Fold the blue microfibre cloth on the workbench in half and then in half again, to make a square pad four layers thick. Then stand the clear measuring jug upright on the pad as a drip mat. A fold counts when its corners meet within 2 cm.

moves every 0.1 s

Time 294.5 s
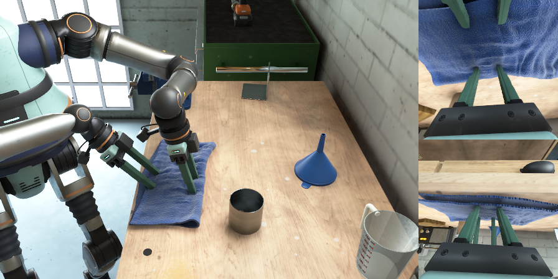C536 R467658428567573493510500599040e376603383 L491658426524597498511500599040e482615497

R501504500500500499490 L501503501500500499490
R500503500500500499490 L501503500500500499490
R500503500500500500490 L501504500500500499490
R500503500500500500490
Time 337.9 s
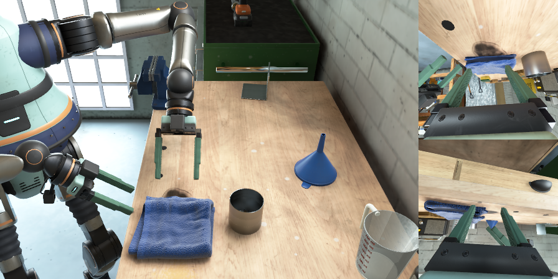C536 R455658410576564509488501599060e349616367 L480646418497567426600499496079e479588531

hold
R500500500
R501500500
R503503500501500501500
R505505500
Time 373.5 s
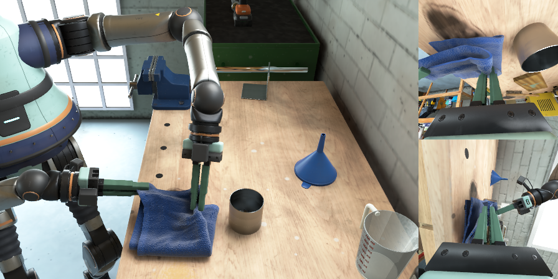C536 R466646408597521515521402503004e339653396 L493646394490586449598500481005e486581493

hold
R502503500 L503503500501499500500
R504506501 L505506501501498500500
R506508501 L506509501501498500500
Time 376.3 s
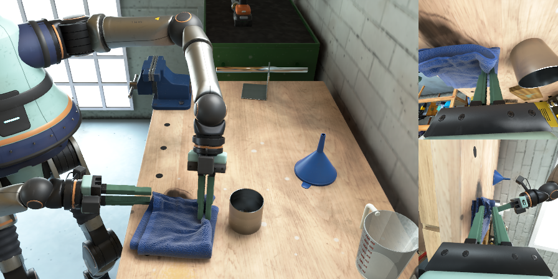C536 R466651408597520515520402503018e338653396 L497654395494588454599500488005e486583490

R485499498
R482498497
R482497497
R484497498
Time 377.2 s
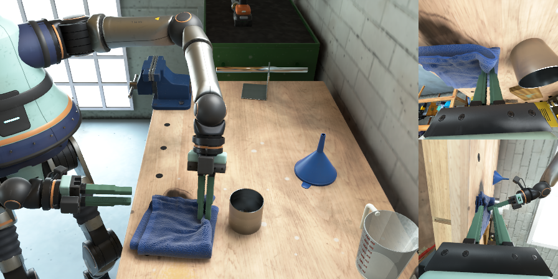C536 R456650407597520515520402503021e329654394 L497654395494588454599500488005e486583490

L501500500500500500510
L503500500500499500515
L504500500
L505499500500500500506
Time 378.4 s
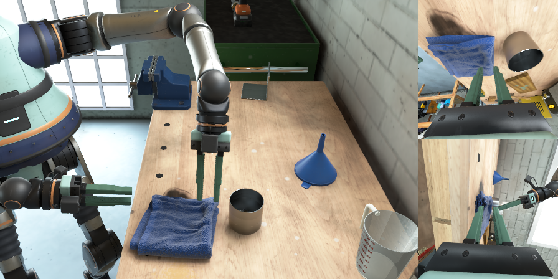C536 R456650407597520515520402503021e329654394 L498641397495588454599500488024e485578493

L496486502
L498496501
hold
hold
R501499500500500500497 L501501499501494500500
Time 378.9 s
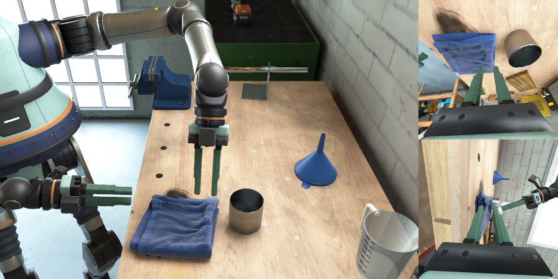C536 R456650407597520515520402503021e329654394 L498638398494588454599500488024e485577494

R503498500 L502502499502487501500e498491497
R504497500501500499500 L501502499502484501500
R504497500 L501502499503483501503
R504497500500500499500 L500503498503482502500
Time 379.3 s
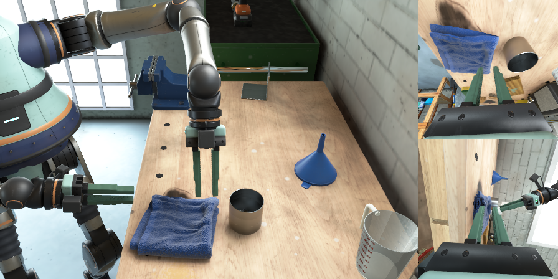C536 R457649407597519516519402502018e330654394 L498639397502590456600501507024e484573492

R504497500 L501503498503482502500
R505497500500500499497 L501502499503482502500
R505497500 L501502500503482502500
R504497500500500499500 L500503499503482502500
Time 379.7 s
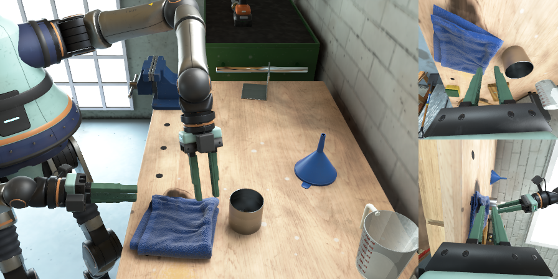C536 R460648407597518516518402502015e332653394 L499640397512592463593503537027e483571488

R504497500500501499500 L500503499504482501500
R504498500500500499500 L501502500504482501500
R504498500500500499500 L500502500503482502503
R504497500500500499497 L500503500503482502500
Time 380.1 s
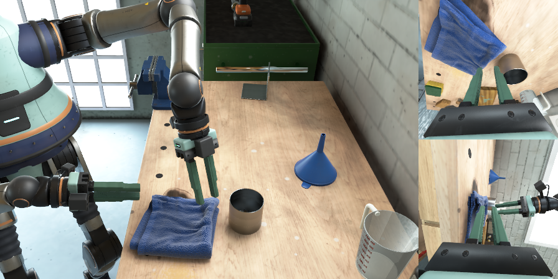C536 R462647407597516515516401503015e334653394 L499641396519594472579502561029e481568482

R504497501501500499500 L500503500503482502500
R504497500 L500503499503482502500
R505497500500500499500 L500504500503483501500
R509499501500500498500 L500507500503483502500
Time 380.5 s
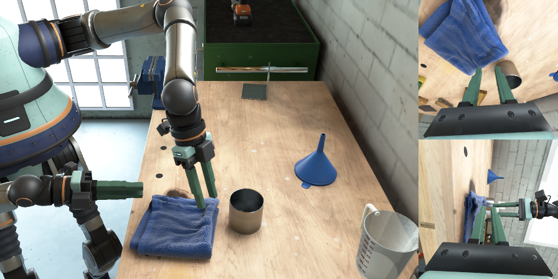C536 R463645407598515515515401502012e336653394 L499643396523596482560501580030e479568476

R513502501 L501511499503482503500
R516504501500500499500 L502515498502482504500
R517506501500500499500 L502516499502483504500
R513507501 L501515500501488503500
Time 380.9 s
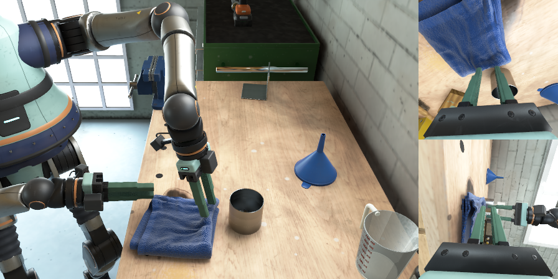C536 R470647407598513515513401502012e341651394 L500649396521597492537500593030e477571469

R507509502 L501514499501494502500
R503511503 L502513500
R501511503 L502511500
R500508502 L501508500e502508501
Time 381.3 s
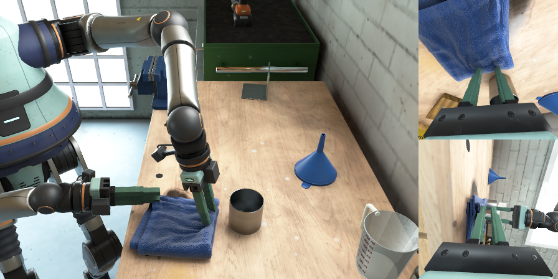C536 R472651408598513515513401502012e342651395 L500654396520598494531500595030e477575467

L501504500e502507501
R500498500 L500497500499500499500e502501503
R499492500 L500490500
R498486501500500501500 L500484500499501498500
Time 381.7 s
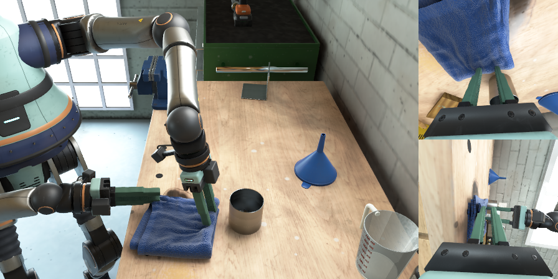C536 R472651408598513515513401502012e342651395 L500654396521598493532500595030e478576468

R495483500500500502500 L501479500499502496500
R483486497500500503500 L502473500498503493500
R469492494499500504500 L503469501496504490500
R464495493499500504500 L503469501496504489500e499479515
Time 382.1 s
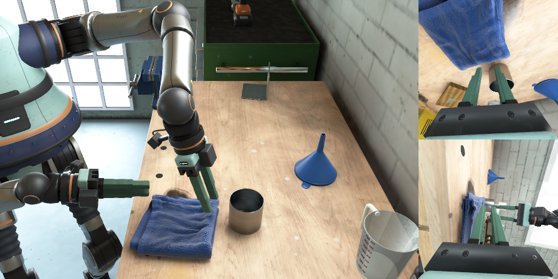C536 R464645407597517515517401502012e337653395 L501642396530595488536500593030e478569472

R467497494499500504500 L503473501496504490500e498481512
R479498496 L502483500497503493500
R493499499500500501500
L501501500
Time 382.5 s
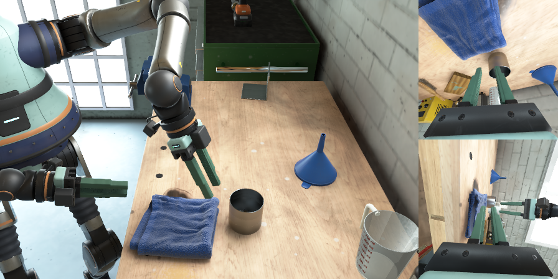C536 R455644405597521515521402503012e329653393 L502634396539590483540500592030e478564476

hold
hold
hold
R497496498 L511493500499500496500
R492492497500500500505 L523485499497501492505
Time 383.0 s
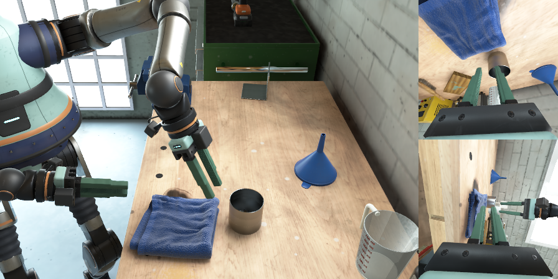C536 R455643405597521515521402503012e329653393 L504634396541589482540500592030e478564476

R487488496 L533478498494502488500e505503512
R485486495500500500504 L539475498493503486503e506504515
R485484494 L542473498493503484500
R484483493500500500504 L544470497492503483500
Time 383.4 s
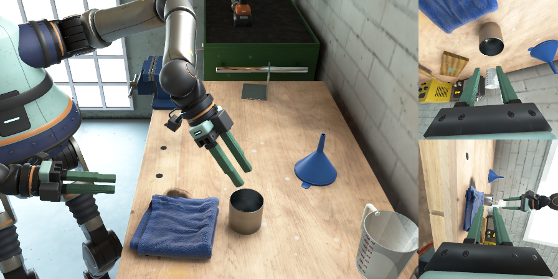C536 R449637403597521515521402503021e325652390 L520623395557577472543500590038e480565482

R483483493 L544472497492503484500
R483484494500500500504 L545476498492503484500e506510511
R482484492 L547479497492503484500e506513510
R481484492500499500505 L547482496491504484503
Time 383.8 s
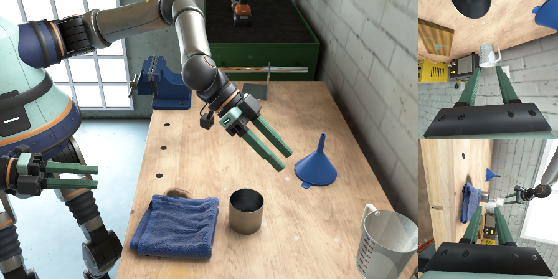C536 R441630400597521515521402503029e319650386 L540612394572558461547500588038e482568486

R480484491 L548484496491504484500
R480485491500500500504 L548485496491504484500
R481485491 L546486496491504485500
R482486491 L544487496491503485500
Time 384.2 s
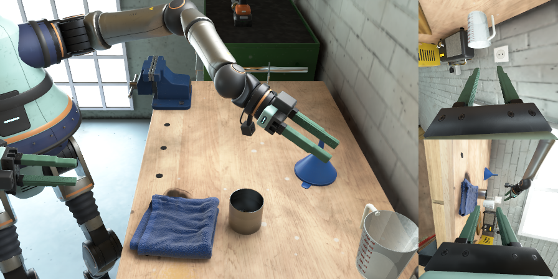C536 R433624397597521515521402503038e312645381 L558606392579537452552500585041e484574486

R484488492 L537489496492503487500
R488490494 L528492497494503490500
R493494497 L516495499
R498498499500500500503
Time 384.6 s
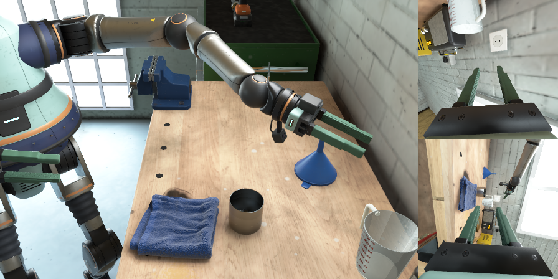C536 R427619393597521515521402503038e307642378 L573602391582518445556499583041e484581482

L500499500499500500500
hold
hold
hold
hold
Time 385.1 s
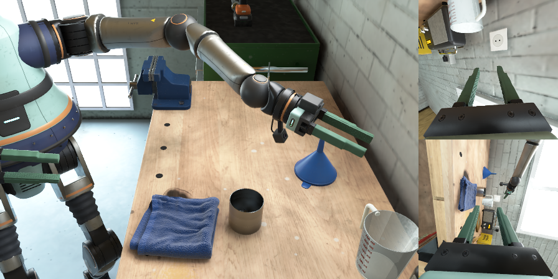C536 R427619393597521515521402503041e307642378 L573602391582518445556500583041e484581482

R500504500e500506503 L500504500e499501499
R500510500e500513503 L500510500e499508499
R500517500e500518501 L500516499e500516499
R500522500e498520501 L500523500e500521499
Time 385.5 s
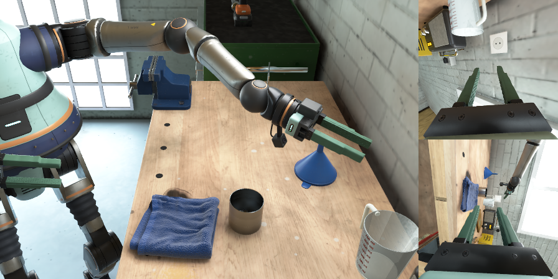C536 R427623393597521515521402503041e307646379 L573606391582518445556500583041e484585481

R500525500e497521502 L500526500e500523500
R500523500e498520501 L500523500e500522500
R500521500e499520500 L500520500e500521500
R500518500e500519499 L500517500e500518500
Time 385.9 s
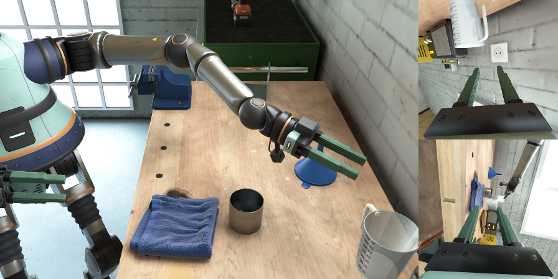C536 R427634393597521515521402503041e306655380 L573616390582518445556500583041e484594481

R500518500e500519500 L500518500e500518500
R500519500e500519500 L500519500e500519500
R500520500e500520500 L500520500e500520500
R500519500e500520499 L500519500e500519500
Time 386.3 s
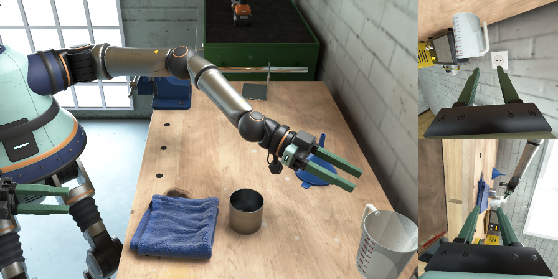C536 R427642393597521515521402503041e307664380 L573625391582518445556500583041e484603481

R500519500e500520499 L500519500e500519500
R500519500e500520500 L500519500e500520500
R500519500e500520500 L500519500e500520500
R500517500e501520499 L500517500e500518500
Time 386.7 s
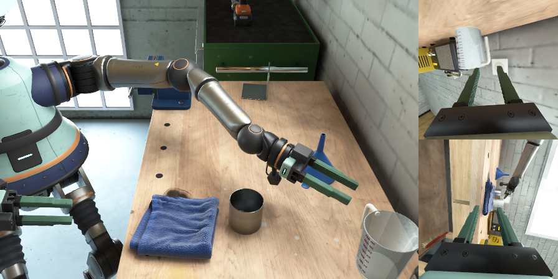C536 R427649393597521515521402503041e307672380 L573632390582518445556500583041e484611481

R500511500e503516498 L500511500e499514500
Re502508498 Le500506500
hold
hold
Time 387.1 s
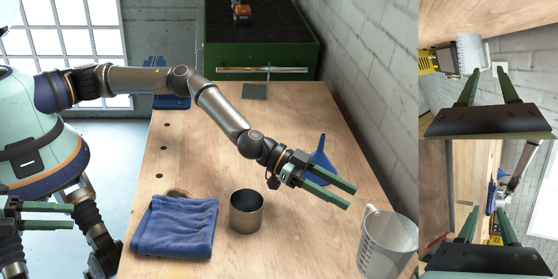C536 R427653394597521515521402503041e308676379 L573635391582518445556500583041e484615482

L500502500
hold
R500501500 L501501499500500499493
L506503497
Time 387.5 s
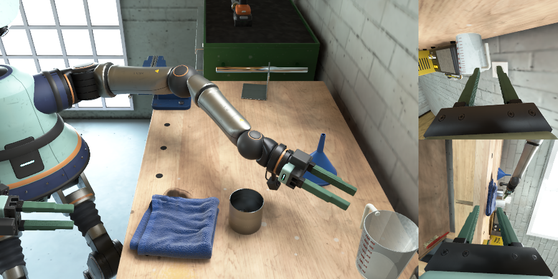C536 R427653393597521515521402503041e307676379 L573636390582517445556500583035e484615481

L511506493499500499493
L513506491
L513506492
L511504494500500499500
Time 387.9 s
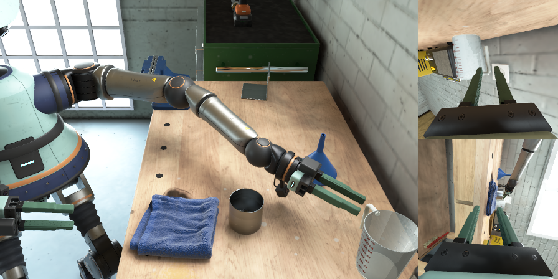C536 R427653393597522515521402503041e307676379 L579638387582516445556500583028e481620472

L508503495500500499496
L507503497500500500500
L505500496
Re499500500 L502497497
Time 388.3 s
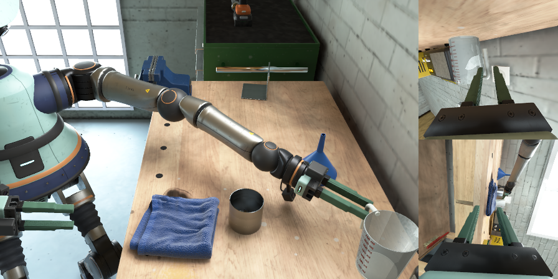C536 R427653393597522515521402503041e307675379 L582639385582516445556500583024e477623463

hold
L501501500500500500500
hold
hold
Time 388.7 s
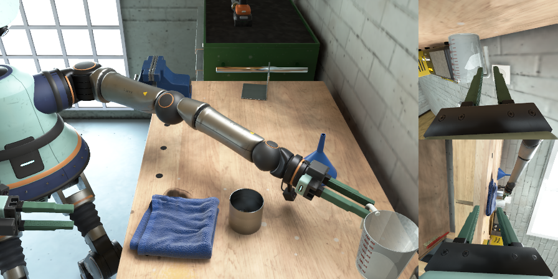C536 R427653394597521515521402503041e307676379 L582638385582515445556500583024e476624462

L500502500
L500501500500500500494
hold
Re500500499 L501500500e497505494
